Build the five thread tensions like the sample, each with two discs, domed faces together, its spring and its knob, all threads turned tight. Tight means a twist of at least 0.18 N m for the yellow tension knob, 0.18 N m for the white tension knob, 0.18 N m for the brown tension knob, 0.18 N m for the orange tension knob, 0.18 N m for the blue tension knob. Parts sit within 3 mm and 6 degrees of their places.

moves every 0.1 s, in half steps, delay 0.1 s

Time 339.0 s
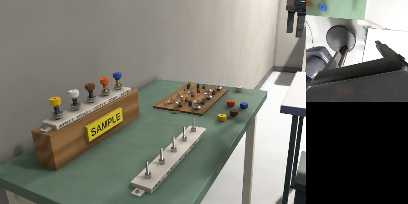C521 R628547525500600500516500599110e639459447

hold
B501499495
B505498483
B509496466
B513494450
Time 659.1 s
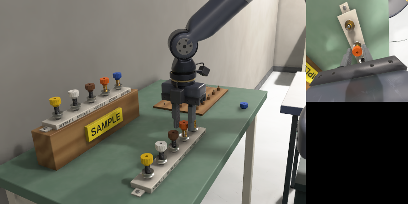C521 R518594436500600500590500456033e578475439

R501498501500388500500
R501498501500388500500
R503498500500388500500
R503498500500388500500
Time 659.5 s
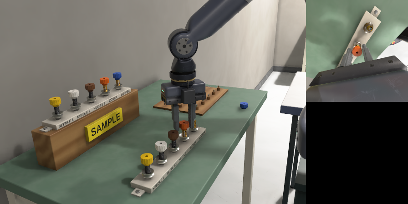C521 R518594436500600500593500536033e578475439

R501500501500388500500
R501500501500388500500
R501498501500388500500
R503498500500386500500
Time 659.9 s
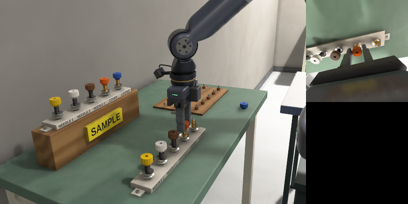C521 R518594436500600500535500594033e578475439

R503498500500388500500
R503498503500388500500
R503498503500388500500
R501500501500388500500
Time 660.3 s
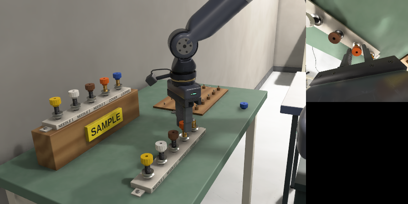C521 R518594436500600500454500589033e578475439

R501500501500388500500
R501498501500388500500
R503498500501388501500
R503498500501388501500
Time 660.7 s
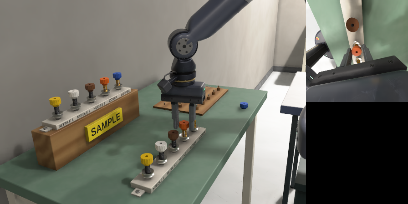C521 R518594436500600500403500526033e578475439

R501498501500388500500
R501498501500394500500
R501500501500434500500
R503498500500476500500
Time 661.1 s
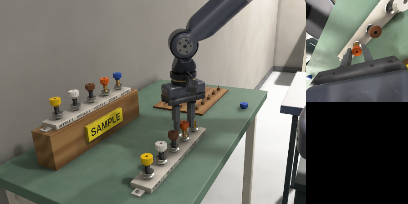C521 R518594436500600500413500451033e578475439

hold
R501498501500500500486
hold
hold
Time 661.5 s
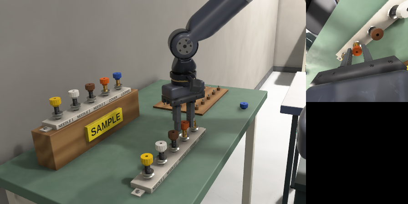C521 R518594436500600500415500447027e578475439

hold
hold
R503498500500500500493
R503498500500500500504
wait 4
R501500501499546501500
R501500501499590501500
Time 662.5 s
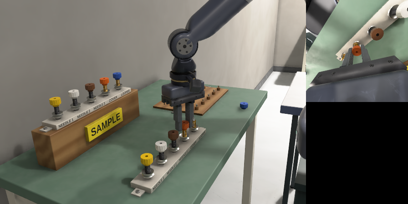C521 R518594436500600500413500450025e578475439

R501500501499608501500
R501500501499608501500
R501500501500610500500
R501500501500610500500
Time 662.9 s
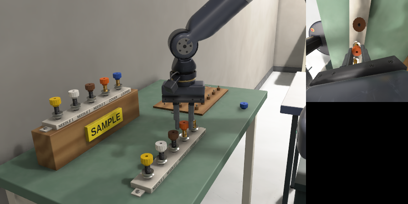C521 R518594436501600500404500527025e578475439

R501500501499608501500
R501500501499608501500
R501500501500608500500
R501500501500610500500
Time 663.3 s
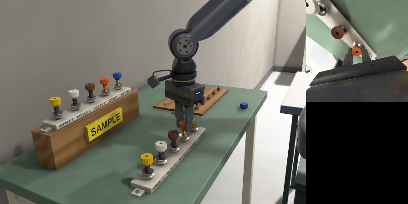C521 R518594436500600500452500588025e578475439

R500500503500608500500
R500500503500608500500
R500500503500608500500
R500500503500608500500
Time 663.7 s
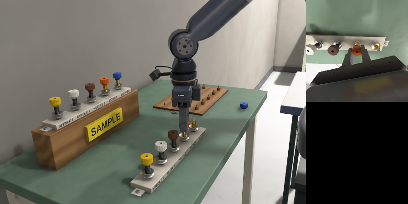C521 R518594435501600500531500595025e578475439

R500500503500608500500
R500500503500608500500
R500500503500608500500
R502500504500608500500
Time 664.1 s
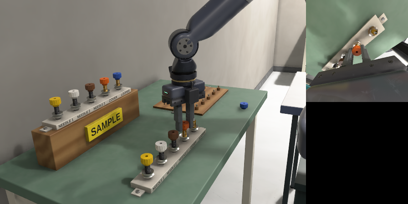C521 R518594435500600499590500544025e578475439

R502500504500608500500
R502500504500610500500
R502500504500610500500
R502500504500610500500
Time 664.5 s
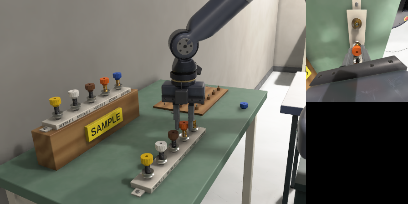C521 R518594435500600500594500466026e578475439

R503500503500612500500
R501500501500604500490
R499498501500566500500
R499498501
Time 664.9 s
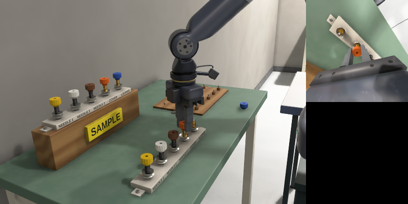C521 R518594436500600500546500411026e578475439

hold
hold
R499498501500502503504
hold
hold
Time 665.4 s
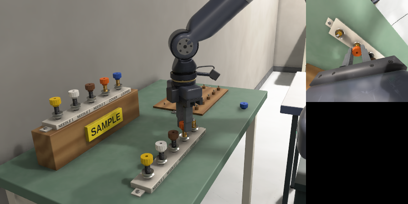C521 R518594436500600500542500409025e578475439

R499498501500504500500
R499498501500508500500
hold
hold
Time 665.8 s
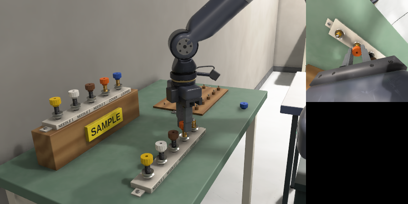C521 R518594436501600500539500408026e578475439

R500498503500502503510
R500498503500502503508
hold
R503498500500500500500
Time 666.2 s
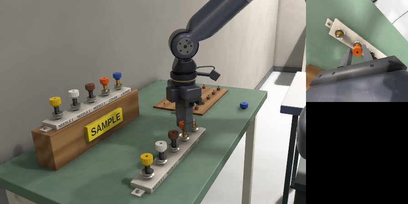C521 R518594436500600500538500407033e578475439

hold
hold
R501500501
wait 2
R501480501
R501460501500494500500
R507438504500466500500
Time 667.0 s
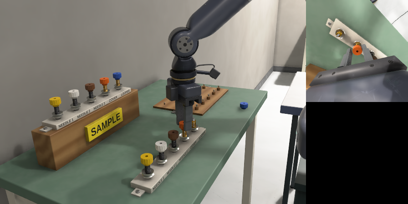C521 R518591436500600500539500408033e579475439

R516426512500434500500
R532428533500420500500
R552446553501418499500
R567476566501416499500
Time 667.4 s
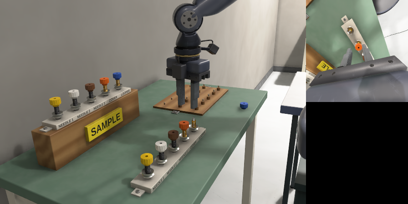C521 R522577441500600500576500435033e589468440

R572504572500416500500
R572520575500416500500
R572526575500416500500
R572528575501416499500
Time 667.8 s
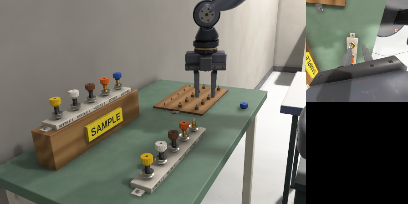C521 R537578456500600499600500492033e599463446

R572528575501414499500
R572526575501414499500
R571526573503416500500
R572526575503416500500
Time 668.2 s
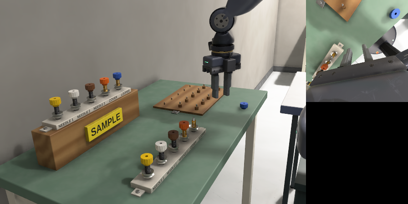C521 R552584472500600499586500552033e604462451

R571526573501416499500
R571528573501416499500
R568530571501418499500
R562530565501416499500
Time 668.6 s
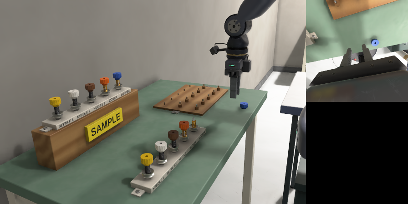C521 R568590487500600500540500592033e607462459

R554528557501418499500
R538526539501438499500
R522522521500458500500
R510512510500478500500
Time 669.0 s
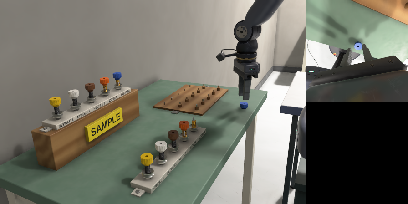C521 R578596498500600500489500599033e608464467

hold
hold
hold
R500500500
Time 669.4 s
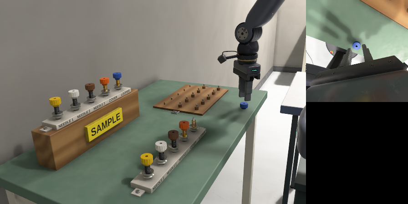C521 R578597499500600500483500599033e607465469

hold
R499502499
hold
hold
hold
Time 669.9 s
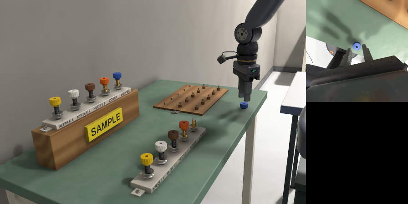C521 R578598498500600500483500599033e607465469

R501530499
R501556499
R500548500
R500524500
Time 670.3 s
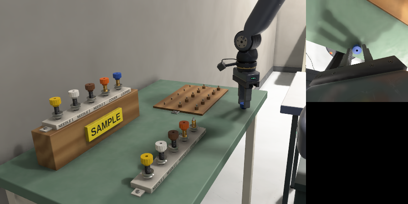C521 R578605498500600499483501599033e603468473

hold
R501502499500500500486
hold
hold
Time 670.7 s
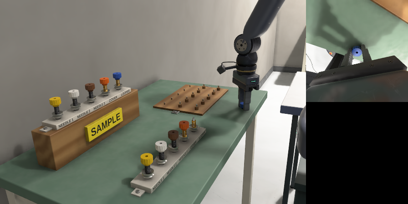C521 R578607498500600500483500599027e601470475

hold
hold
R500504500500500500492
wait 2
R500494500
R497484497500492500500
R484466485500460500500
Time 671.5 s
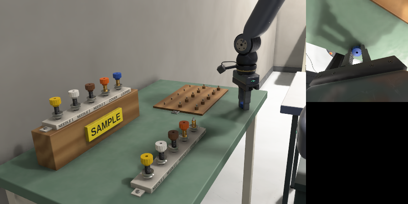C521 R578606498500600500483500598026e601469475

R467452468500424500500
R446456449500406500500
R435468438500402500500
R429478432500404500500
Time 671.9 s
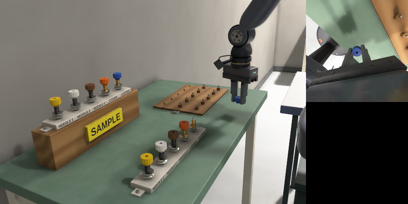C521 R569597490501600500433500574026e603465466

R429482432499406501500
R426484432499404501500
R426484432499402501500
R428484431500402500500
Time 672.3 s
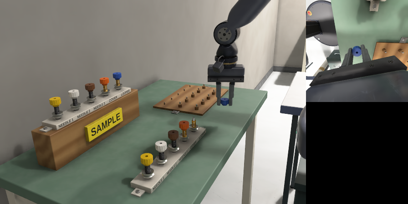C521 R553593475500600501401500511026e599465457

R429484432500404500500
R426486432499404501500
R428486434499404501500
R436490439500404500500
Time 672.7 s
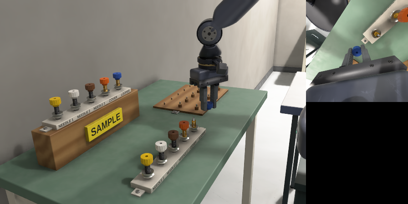C521 R538590460500600501418500443026e592467450

R446496449500408500500
R462504464499428501500
R478508479499452501500
R490506490499476501500
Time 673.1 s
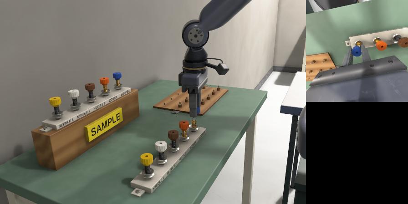C521 R527590451500600500465500406026e586470446

hold
R501500501500500500500
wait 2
R504500501
R504504501
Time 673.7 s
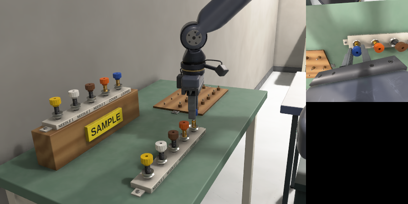C521 R526591450500600500471500404026e585471445

R501510501
R501516501
hold
hold
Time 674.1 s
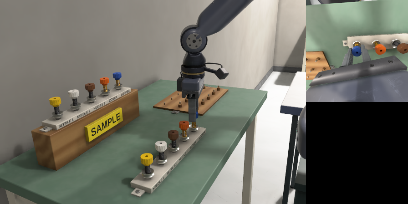C521 R526593450500600500471500404026e583472445

R501502501500546500500
R501502501500592500500
R501502501500610500500
R501502501500614500500
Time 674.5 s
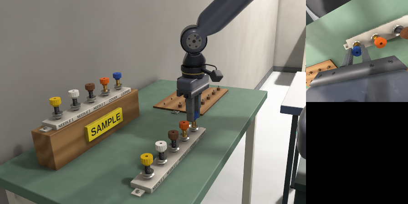C521 R526593450500600500434500425026e583472445

R501502501499614501500
R501502501499614501500
R501502501500614500500
R501502501500614500500
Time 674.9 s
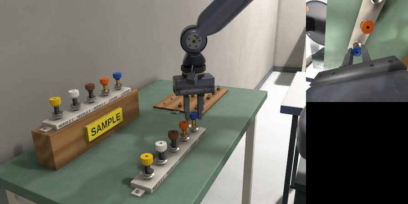C521 R526593450500600500400500499026e583472445

R501502501499614501500
R501502501499614501500
R501502501500614500500
R501502501500612500500
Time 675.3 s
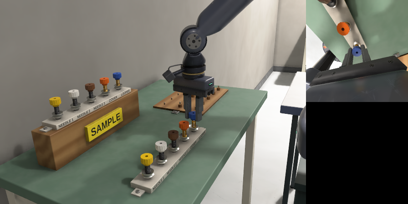C521 R526593450500600500433500574026e583472445

R501502501499612501500
R501502501499616501500
R501502501500614500500
R501502501500614500500
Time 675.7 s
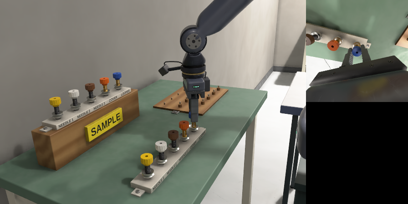C521 R526593450500600500509500600026e583472445

R501502501499614501500
R501502501500614500500
R501502501500616500500
R501502501499616501500
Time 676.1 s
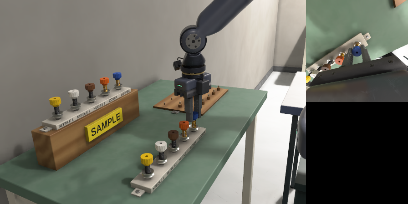C521 R526593450501600500580500560026e583472445

R501502501499616501500
R501502501500614500500
R501500501500612500500
R501500501499614501500
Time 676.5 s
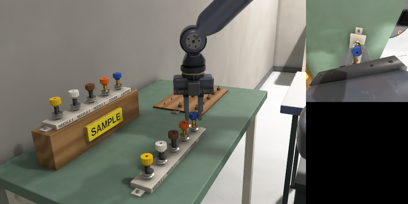C521 R526593450501600500598499480026e583472445

R501500501500614500500
R501500501500614500500
R501500501501612501500
R501500501500604500500
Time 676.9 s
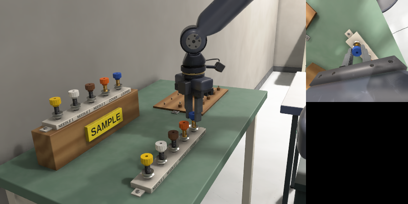C521 R526593450500600500550500414026e583472445

R501500501500566500500
R501500501501524501500
hold
hold
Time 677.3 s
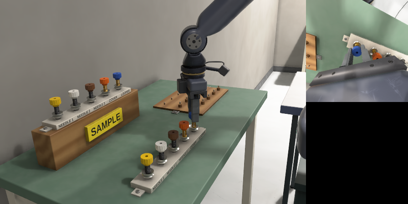C521 R526593450500600500513500401026e583472445

hold
R501500501500500500500
R501500501500500500510
R501500501500500500507
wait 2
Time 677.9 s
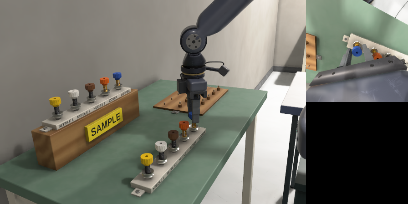C521 R526594450500600500513500401034e583472445

R501500501500474500500
R501498501500430500500
R503498500500400500500
R503498500501388501500
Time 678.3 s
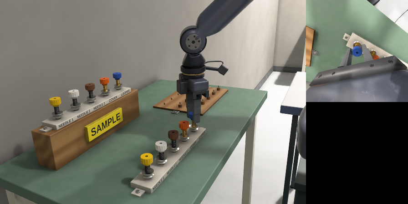C521 R526594450500600500536500407033e583472445

R503500500500388500500
R501498501500388500500
R501498501500388500500
R501498501500386500500
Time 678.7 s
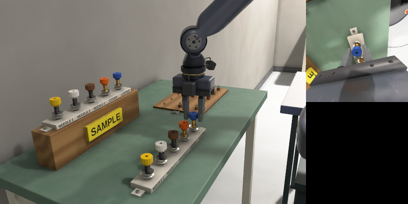C521 R526594450500600500593500463033e583472445

R501500501500386500500
R501500501500388500500
R503498500500388500500
R503498500500388500500
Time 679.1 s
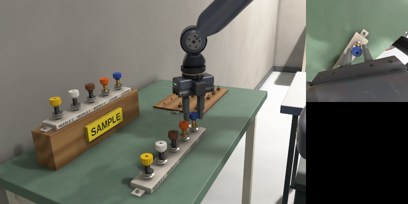C521 R526594450500600500590500545033e583472445

R501498501500386500500
R501498501500386500500
R501498501500386500500
R501498501501388499500
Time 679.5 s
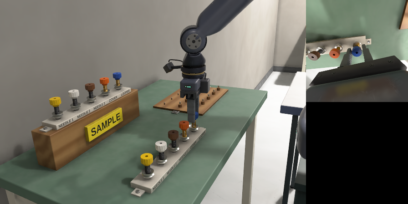C521 R526593450500600500526500596033e583472445

R501498501503388500500
R503500500500388500500
R503500500500388500500
R501498501500388500500
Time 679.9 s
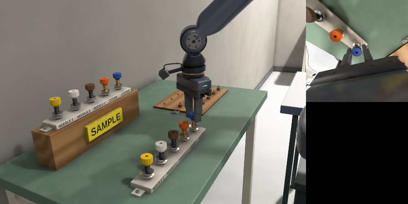C521 R526593450500600500446500584033e583472445

R501498501500388500500
R501498501500388500500
R501498501500388500500
R501498501500388500500
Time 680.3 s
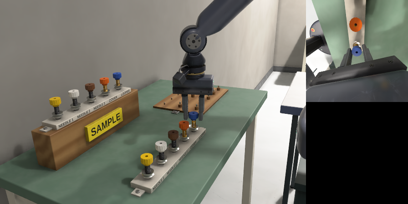C521 R526593450500600500401500517033e583472445

R501500501500410500500
R503500500500456500500
hold
hold
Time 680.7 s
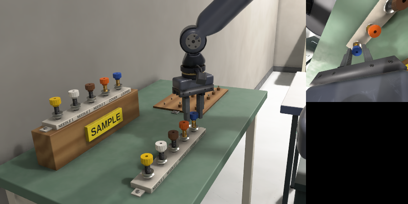C521 R526593450500600500409500457033e583472445

R501498501501500501486
hold
hold
hold
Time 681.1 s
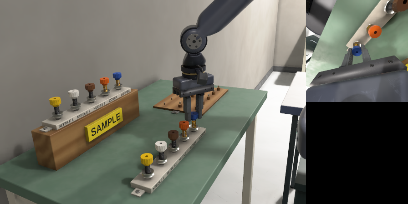C521 R526593450500600501410500457027e583472445

hold
R503498500500502500492
hold
hold
R503498500499546501500
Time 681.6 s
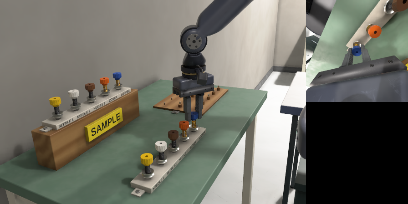C521 R526593450500600501409500458026e583472445

R503498500499592501500
R501498501499610501500
R500498500499612501500
R500498500499612501500
